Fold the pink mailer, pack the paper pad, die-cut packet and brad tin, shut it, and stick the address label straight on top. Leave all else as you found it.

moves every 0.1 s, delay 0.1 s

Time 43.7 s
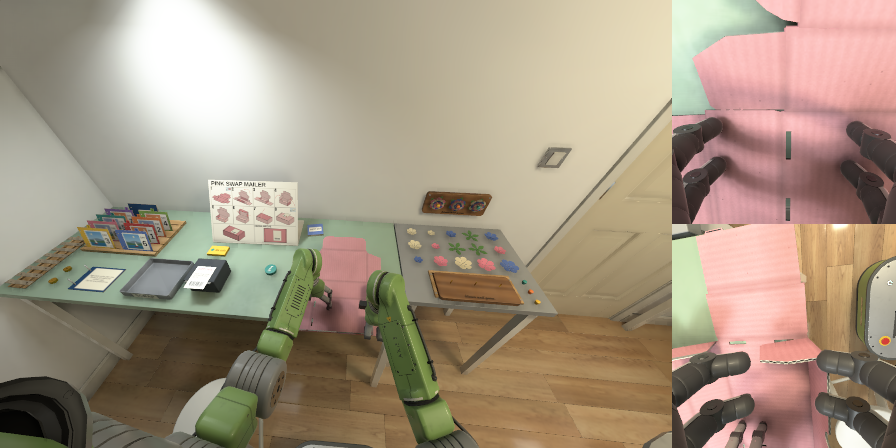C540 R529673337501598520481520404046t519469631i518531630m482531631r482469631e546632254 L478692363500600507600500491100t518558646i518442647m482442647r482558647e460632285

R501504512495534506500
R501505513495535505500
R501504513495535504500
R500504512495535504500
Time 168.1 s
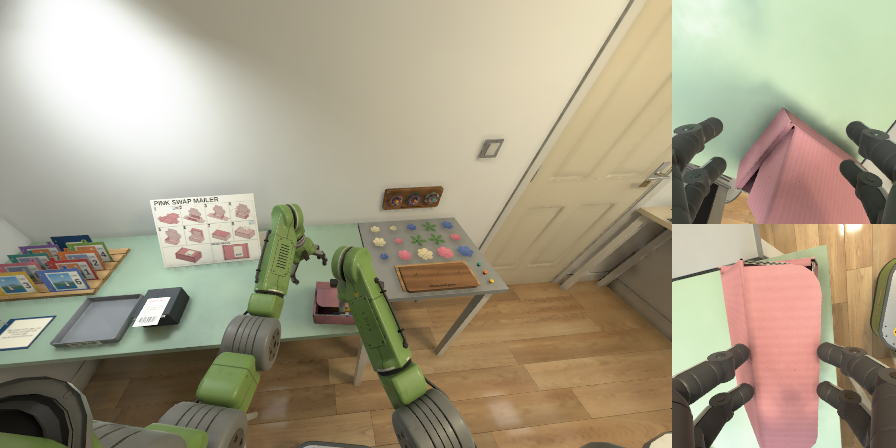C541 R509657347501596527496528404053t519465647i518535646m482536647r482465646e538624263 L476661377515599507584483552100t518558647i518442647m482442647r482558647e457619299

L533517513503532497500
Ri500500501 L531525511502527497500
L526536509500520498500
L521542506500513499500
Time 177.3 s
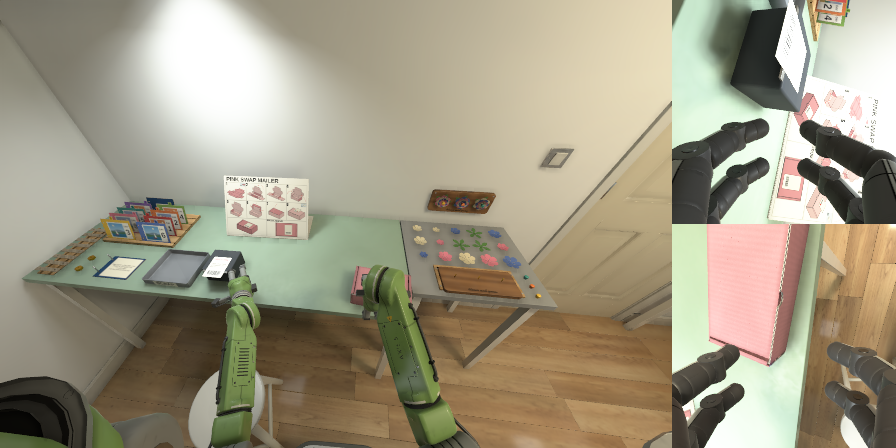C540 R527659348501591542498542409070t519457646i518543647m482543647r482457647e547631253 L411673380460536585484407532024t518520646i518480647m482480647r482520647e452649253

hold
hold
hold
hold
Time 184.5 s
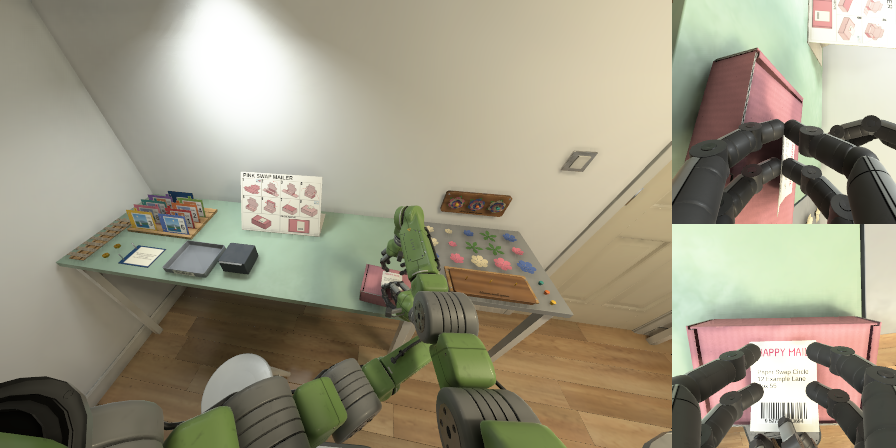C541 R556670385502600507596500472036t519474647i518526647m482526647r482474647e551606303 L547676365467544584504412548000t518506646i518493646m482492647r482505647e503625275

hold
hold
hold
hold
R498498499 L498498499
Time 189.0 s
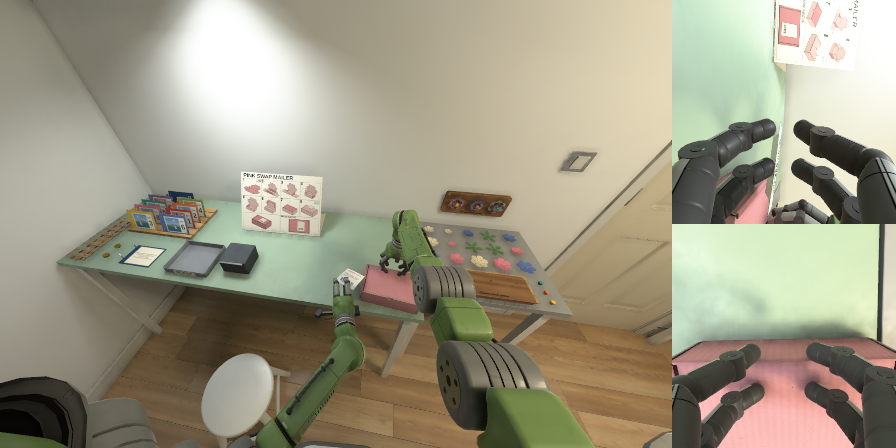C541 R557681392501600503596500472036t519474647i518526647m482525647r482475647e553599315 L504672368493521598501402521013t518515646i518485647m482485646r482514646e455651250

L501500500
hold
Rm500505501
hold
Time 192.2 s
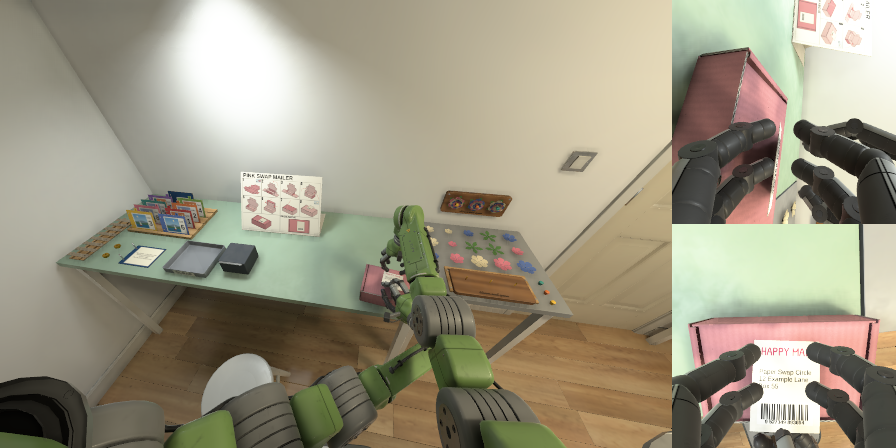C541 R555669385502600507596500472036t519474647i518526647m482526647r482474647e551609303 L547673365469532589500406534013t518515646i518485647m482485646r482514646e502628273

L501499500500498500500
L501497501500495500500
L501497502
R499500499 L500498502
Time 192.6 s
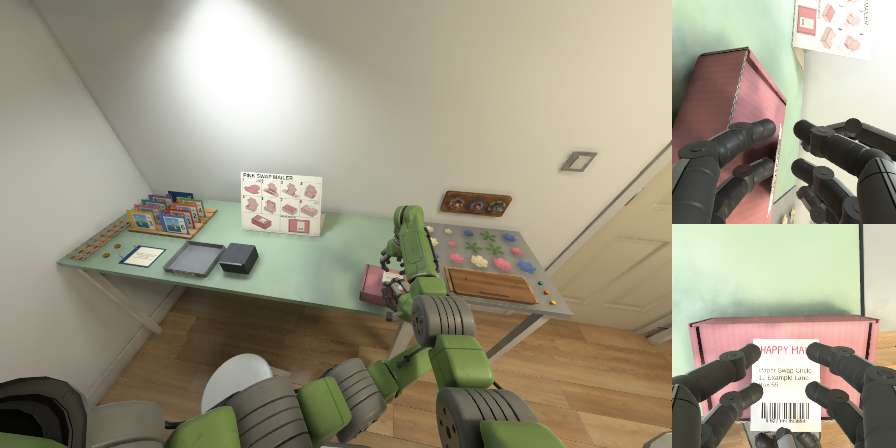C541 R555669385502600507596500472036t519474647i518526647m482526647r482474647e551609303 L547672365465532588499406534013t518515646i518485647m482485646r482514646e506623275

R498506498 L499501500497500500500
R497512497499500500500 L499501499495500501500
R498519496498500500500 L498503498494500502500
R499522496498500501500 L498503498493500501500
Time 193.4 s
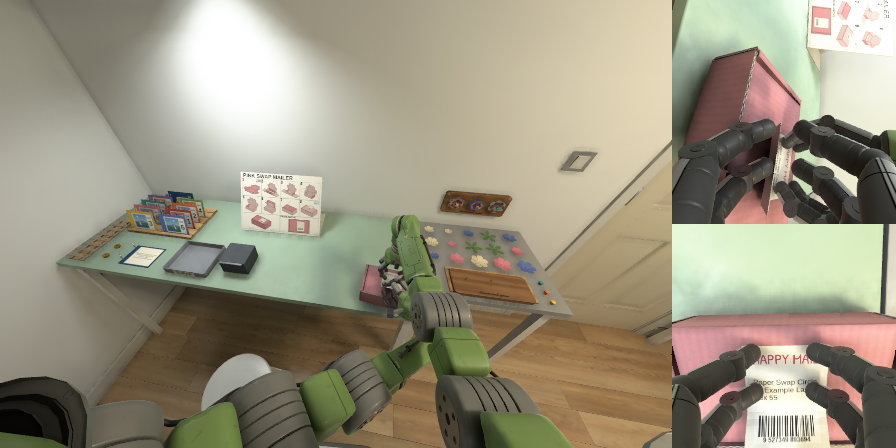C541 R555681384500600501596500472036t519474647i518526647m482526646r482474646e551610305 L547675366464542583501411546013t518515646i518485647m482483647r482514646e507620277

R499507497
Rt500500499 L499499499m500503499
Lm500504498
Lm500505498
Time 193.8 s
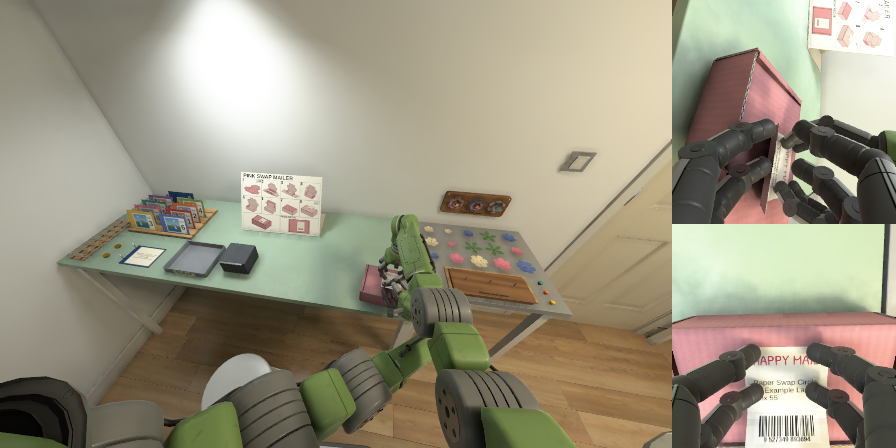C541 R555681384500600500596500472036t519474646i518526646m482526646r482474646e551609308 L547675366464542583501411546013t518515646i518485647m482482648r482514646e508620278

Lm500505498
Rm500501501 Lm500505498
Rt500500501 Lm500501500
hold
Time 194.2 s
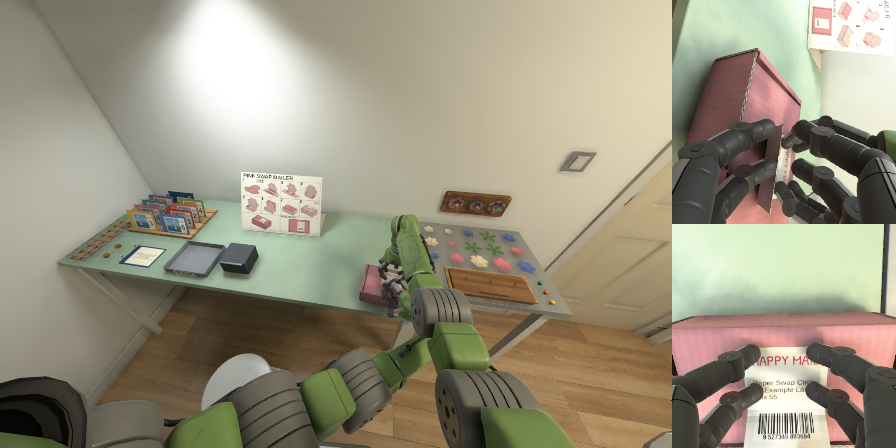C541 R555681385501600500596500472036t519474646i518526646m482526647r482474646e551609308 L547675366464542583501411546013t518515646i518485647m482487646r482514646e508620278

Lm500499501
Lm500499500
hold
Rt500499500m500500499 L498500498500499500500
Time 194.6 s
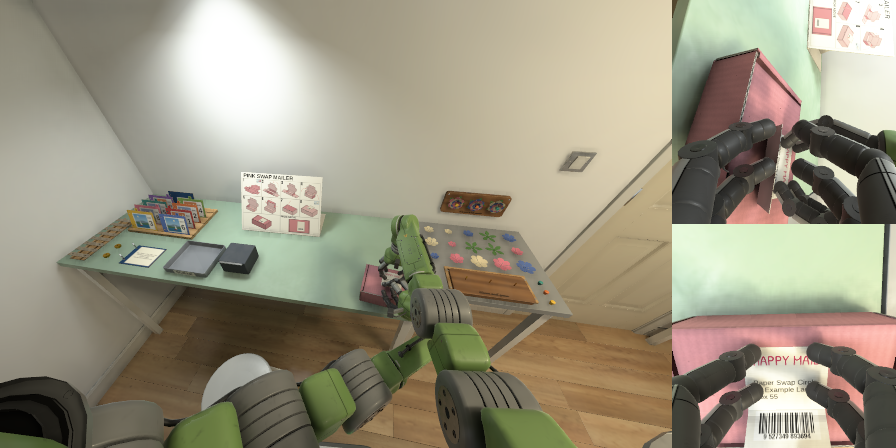C541 R555681385500600501596500472035t519474647i518526646m482526647r482474647e551609308 L547675366464542583501411546013t518515646i518485647m482485647r482514646e508620278

Ri500500501 L497500494501499500500
L496499491
Rt500499501 L496498489501500500500
L496498491
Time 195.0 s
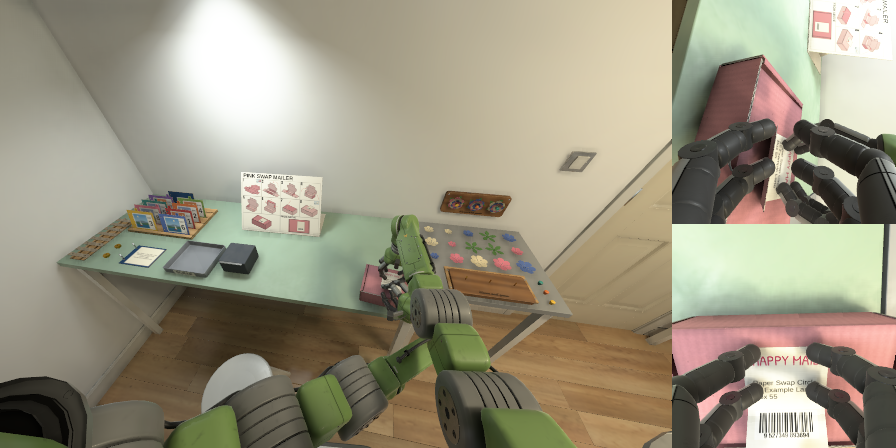C541 R555681385501600501596500472036t518474646i518526646m482526646r482474647e551609308 L546675363463542583501411545013t518515646i518485647m482485646r482514646e506622277

Rm500500501 L497499494501500500500
hold
Ri500500502 L499500499
hold
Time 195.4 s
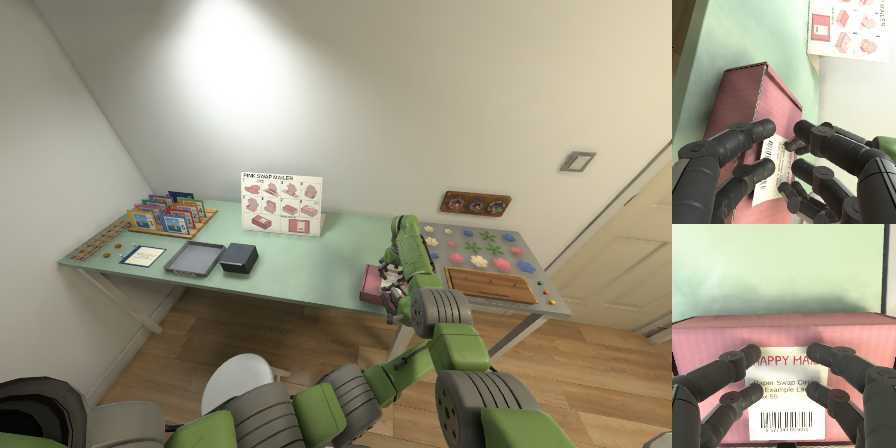C541 R555681385500600501596500472035t518474647i518526646m482526647r482474647e551609308 L546675361463541584501410544013t518515646i518485647m482485646r482514646e504626274

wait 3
Rt500499500i500501501 L499500501
hold
L499501501
Ri500502501
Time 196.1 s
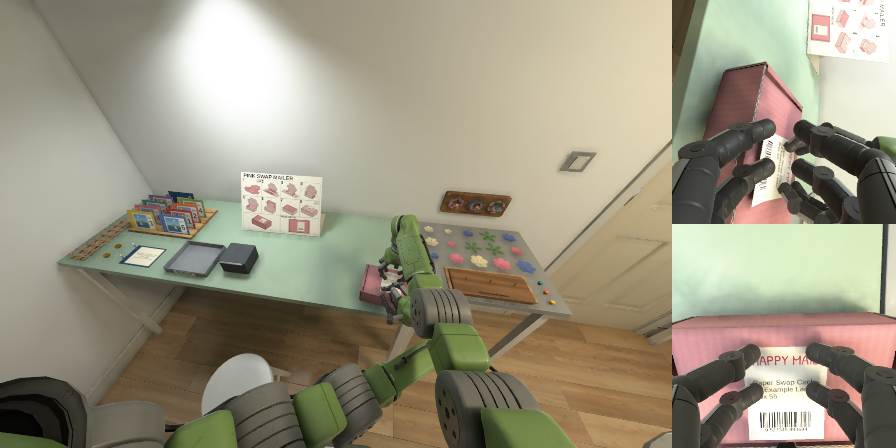C541 R555681385501600501596499472035t518474647i518526647m482526647r482474647e551609308 L546675361463541584501410544013t518515646i518485647m482485646r482514646e504626274

hold
L500499500
L497499501500501499500t500506500i500494500m500494500r500506500
L490498502501502499500t500508500i500492500m500492500r500508500
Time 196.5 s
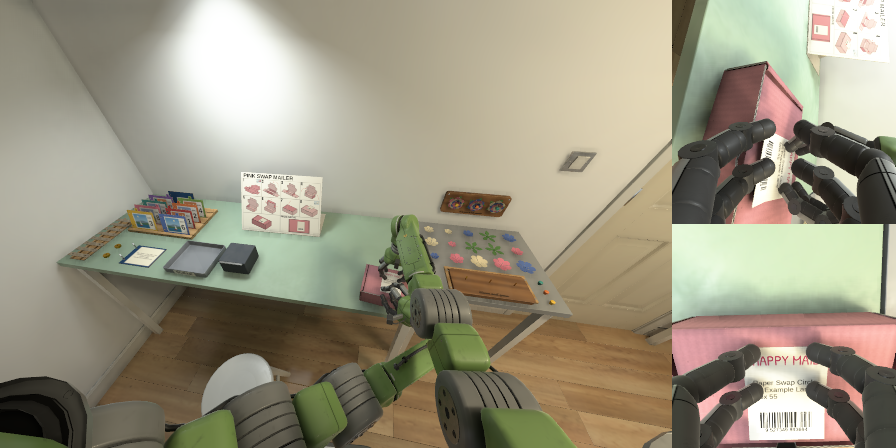C541 R555681385501600501596499472036t518474646i518526646m482527647r482474647e551609308 L546675362463541584501410544014t518515646i518485647m482485646r482515646e504625274

L480497504503504499500r500507500
Rm500499499 L470493508504507499500
L461491514505509499500
L453490521506510498500r500501500
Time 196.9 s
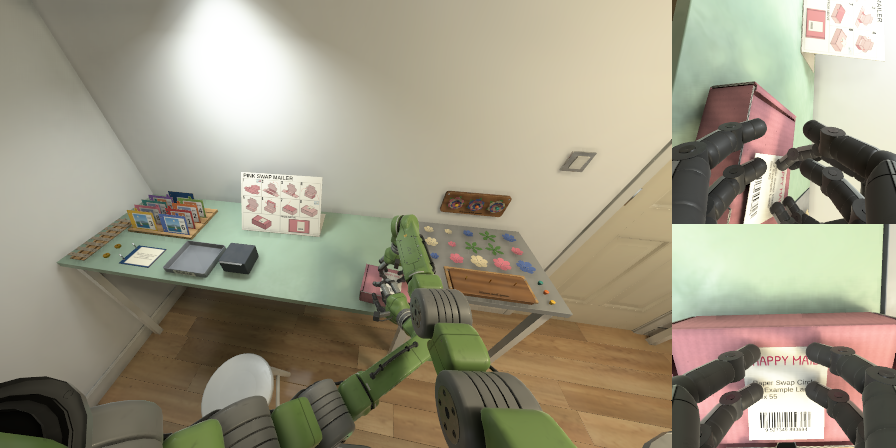C541 R555681385501600501596500472036t518474646i518526646m482526646r482474647e551609308 L536673364471538588502409541029t518523646i518478647m482478646r482522646e492635270

R499505497i500502502m500501500 L449490526506511498500
R498500495500500501500 L447490529505512498500
R497497491t499498501 L446491529504513498500
R496495485501500500500t500500501 L446492527504514499500
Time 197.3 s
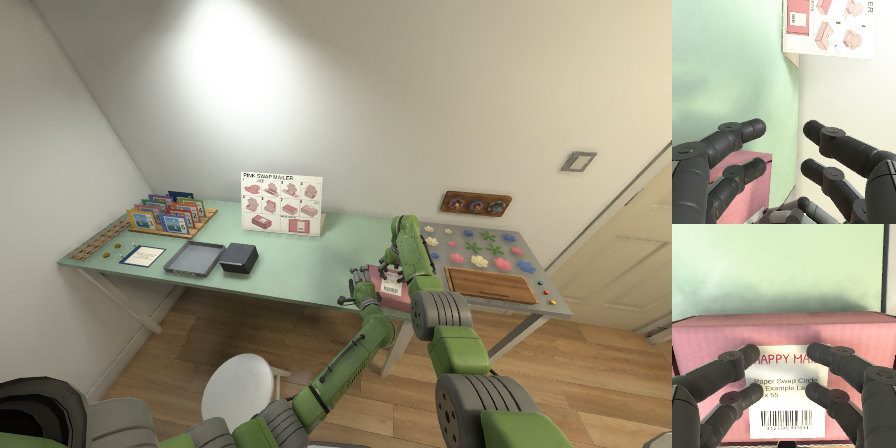C541 R555681383500600501596500472037t518473647i518527647m482526646r482474647e552610306 L516669376487533594506406534029t518523646i518477647m482477646r482523646e471646263

R496496484502500499500t500501500 L452493522504513499500
R497502487500500500500i500499499 L463494515503510499500
R498507493 L477496509502506499500
R500508497i500499499 L490499505
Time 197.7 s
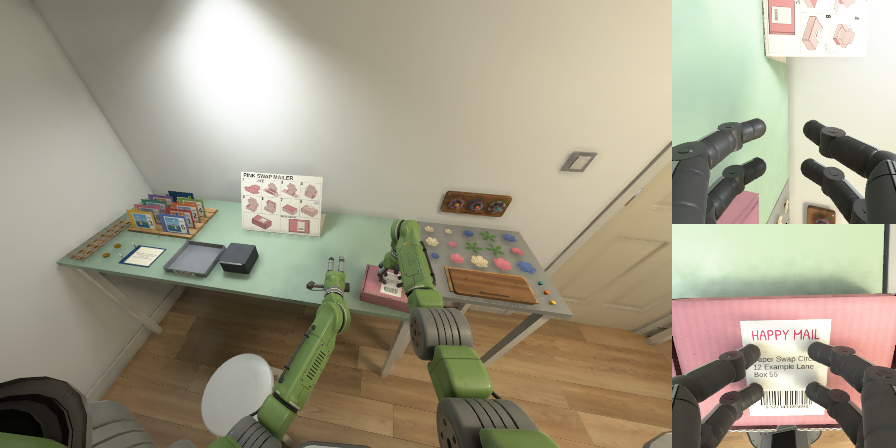C541 R554681378501600502596500472037t518474647i518527648m482526646r482474647e551615300 L498666385504529596510405529029t518523646i518477647m482477646r482523646e458649258

R500506499i500499499 L498500502500501500500
R500506498500500500500
R500506498 L500501500
R500506499498500501500
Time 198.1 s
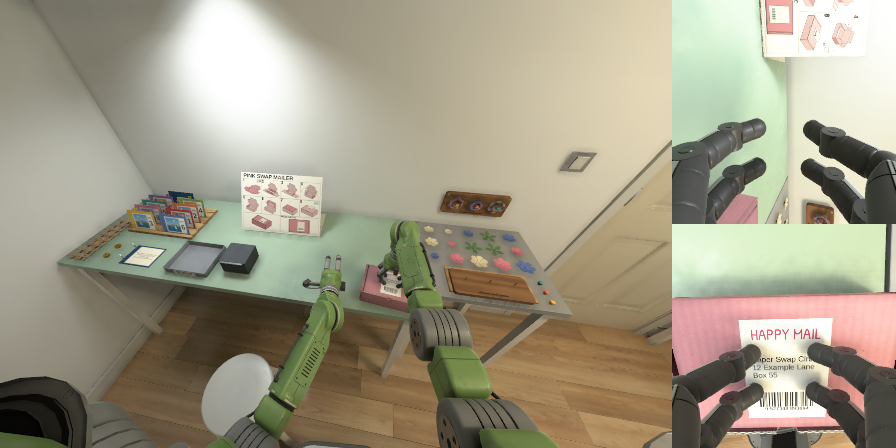C541 R553681379501600503596500472037t518474647i518527646m482526646r482474646e551615300 L497666386506529596510405528029t518523646i518477647m482477646r482523646e457649258

R500504498497500501500
R500500496i500498501
R498496492500500500500
R496494486501500499500
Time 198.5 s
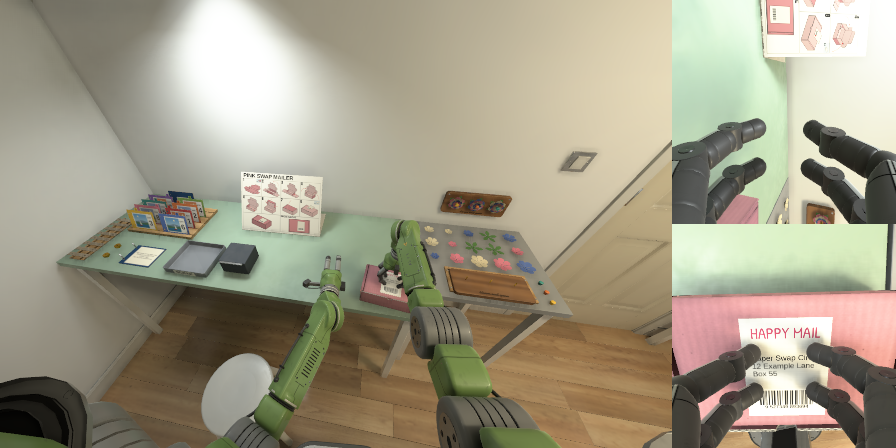C541 R553681378500600501596500472036t518474647i518526646m482526646r482474647e551615300 L497666386506529595510405529029t518523646i518477647m482477646r482523646e457649257

R496495484502500499500
R497502486
R498507492i500501500
R498508497
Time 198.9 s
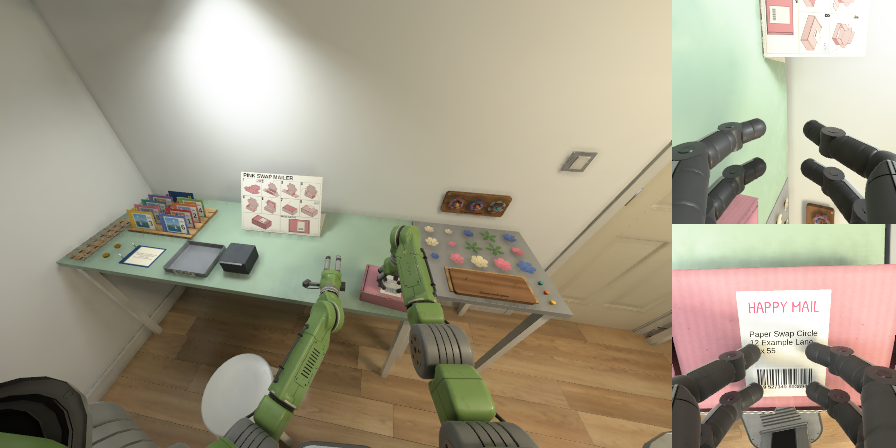C541 R552681373501600504596500472035t518474647i518525647m482526646r482474647e550619293 L497666386506529596510405528029t518523646i518477647m482477646r482523646e457649257

R499506499
R500506498501499500500
R500506499500499500500
R500506499496500501500m500500501
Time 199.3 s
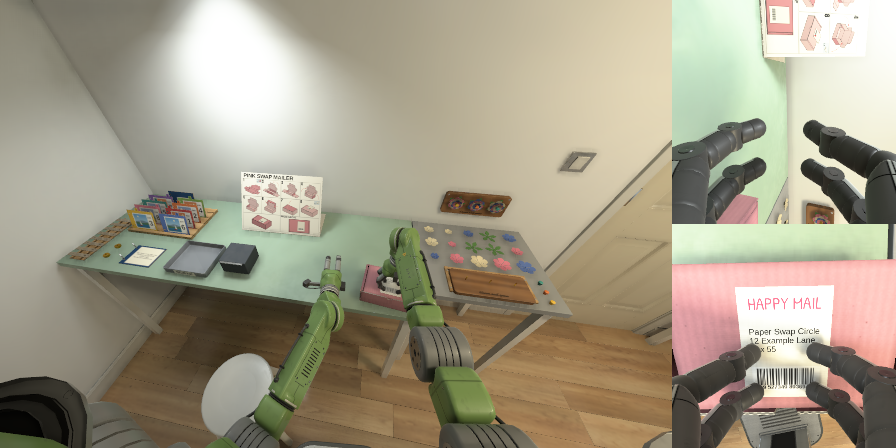C541 R552682373501600505596500472036t518474647i518526646m482526646r482474646e550620293 L497666386506529596510405528029t518523646i518477647m482477646r482523646e457649258

R500506499495500501500r500499501
hold
hold
hold
Ri500499501
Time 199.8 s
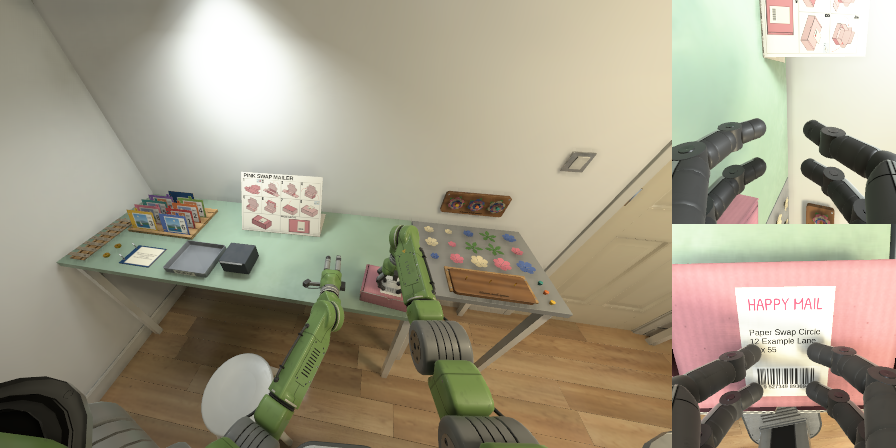C541 R552681373501600501596500472036t518474647i518527646m482526647r482474647e550618295 L497666386506529596510405528029t518523646i518477647m482477646r482523646e457649258

hold
Rt501499500 L501500499
Rr500501500
Rm500500499
Rt500499500r500501499
hold
R500506498 L500499500t500503500i500497500m500497500r500503500
R500500499m500500501 L498498500t500508500i500492500m500492500r500508500
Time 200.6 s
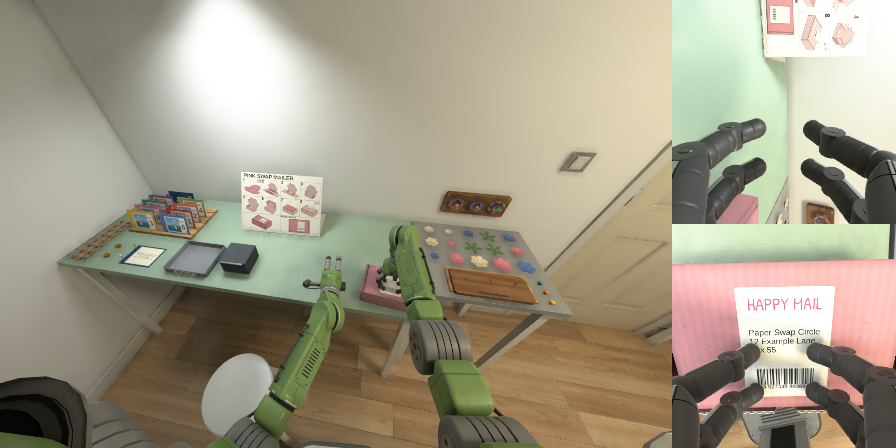C541 R552681373501600501596499472036t519474646i518526646m482526646r482474646e550618295 L497666386506529596510405528029t518523646i518477647m482477646r482523646e457649258

R501492499r500499501 L496496500t500513500i500487500m500487500r500513500
R507481498500500501500 L493494500t500512500i500488500m500488500r500512500
R516471495502500500500t500498501i500503500m500502500r500497501 L491491500i500492500
R529468488505500499500t500492500i500509500m500508500r500492500 L488489499
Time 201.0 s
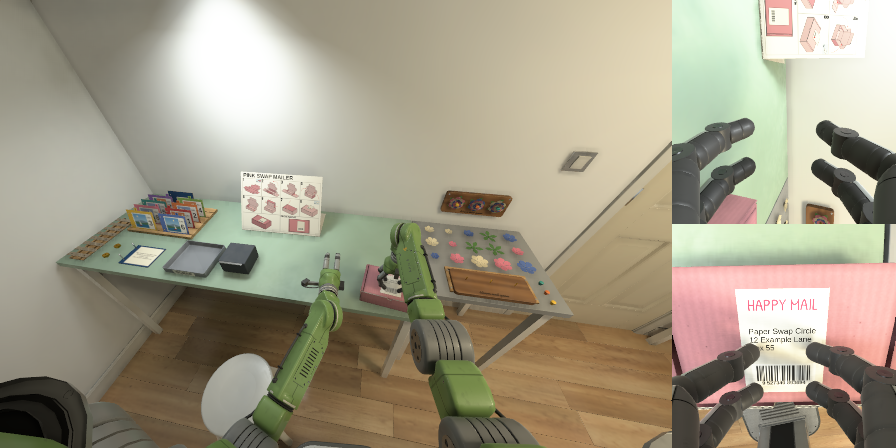C541 R553678372500600501596500472036t519473646i518526647m482526647r482474647e550617294 L495665385506529595510405529053t518535646i518466647m482466647r482534647e456649256

R540470483507500498500t500487500i500514500m500514500r500487500 L486488498e497502498
R547473481508500497500t500487500i500514500m500514500r500486500 L486488499e497503499
R550475481509500497500 L486489501
R550476481509500497500 L487490502
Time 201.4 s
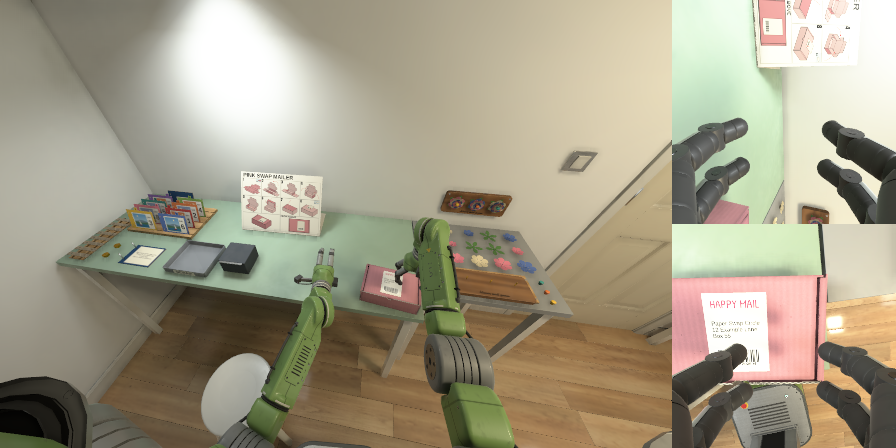C541 R569665367503599511596500472061t519461647i518538647m482538647r482462647e556618285 L490659386506529596510405528059t518538646i518463647m482463646r482537647e455649256

R548477482508500497500 L489491500
R538480485506500497500 L491493499
R526486489504500498500 L494494500
R513493494 L496497500
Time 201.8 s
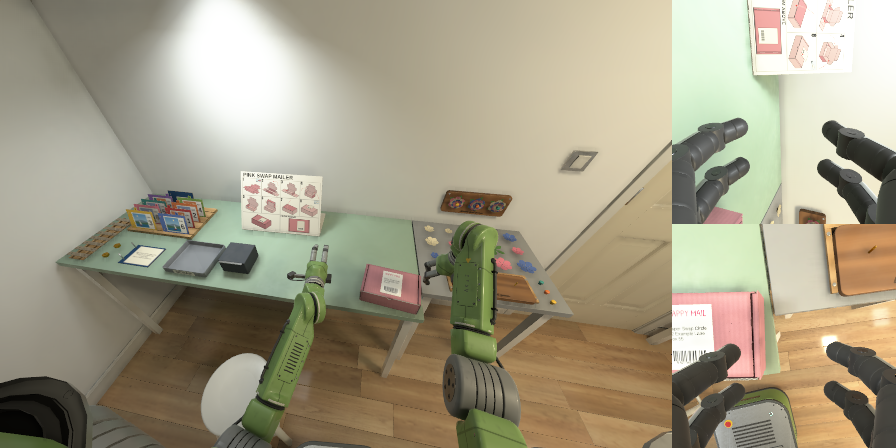C541 R588655360506597523596500472069t519458647i518543647m482542647r482457647e561619276 L485656386506529595510405529059t518538646i518463647m482463646r482538647e454648255

R504497498
hold
hold
hold
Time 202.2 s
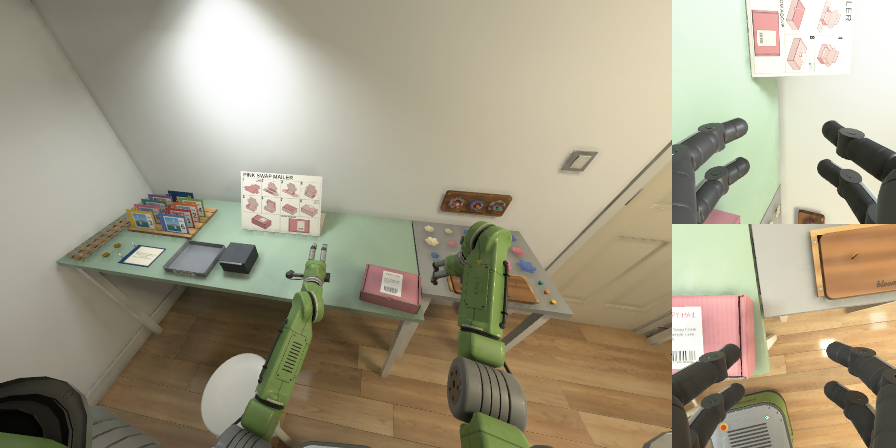C541 R592653359507597524596500472069t519458647i518543647m482542647r482457647e562619275 L484655387506529595510405529059t518538646i518463647m482463646r482538647e454648255

hold
L499499498
L499499498
hold
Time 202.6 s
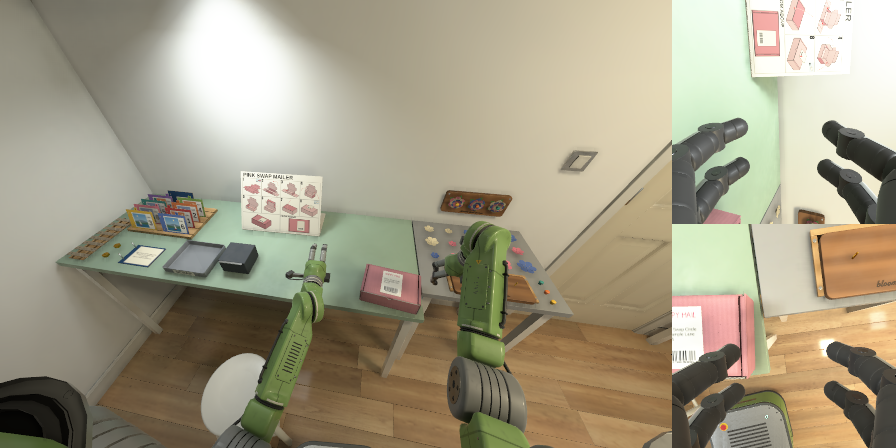C541 R592653359507597524596500472069t519458647i518543647m482542647r482457647e562619275 L484655386505529596510405528059t518538646i518463647m482463646r482538647e454648255

L499499499
hold
hold
hold
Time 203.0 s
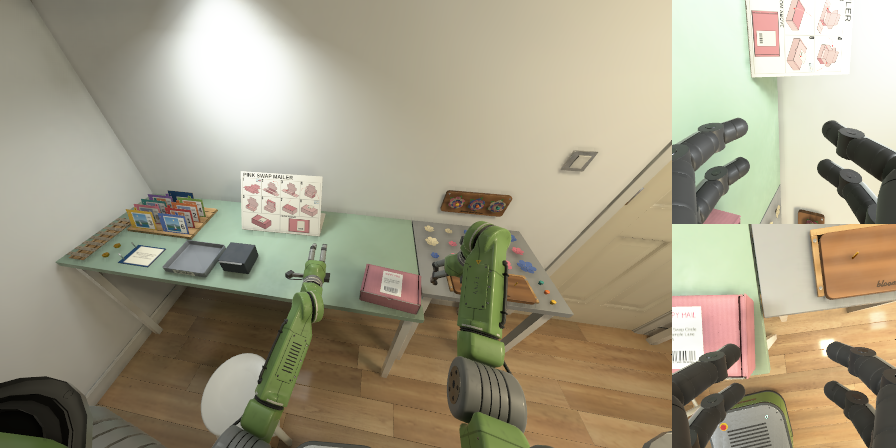C541 R592653359507597524596500472069t519458647i518543647m482542647r482457647e562619275 L484655386505529596510405528059t518538646i518463647m482463646r482538647e454648255

hold
hold
hold
hold
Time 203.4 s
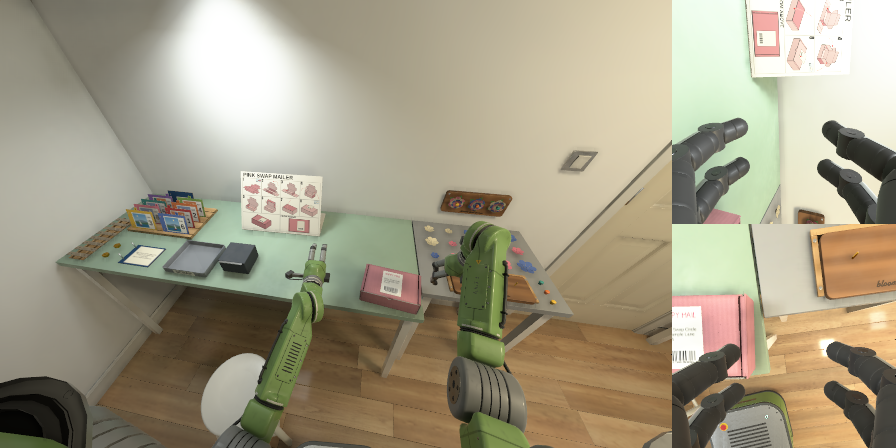C541 R592653359507597524596500472069t519458647i518543647m482542647r482457647e562619275 L484655386505529596510405528059t518538646i518463647m482463646r482538647e454648255

done
